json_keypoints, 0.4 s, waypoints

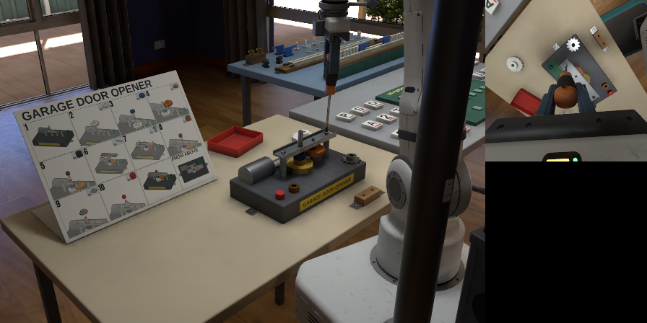R 497 -119 292, 1 0 -100, -93 36 -1, 31. Base. Camera -491 636 645, 80 -41 -44, -47 -88 -3
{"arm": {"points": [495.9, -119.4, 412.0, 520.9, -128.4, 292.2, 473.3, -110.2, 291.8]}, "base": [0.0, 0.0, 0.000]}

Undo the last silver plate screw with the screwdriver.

{"arm": {"points": [497.9, -119.4, 407.8, 516.7, -108.7, 288.0, 481.4, -130.8, 287.7]}}
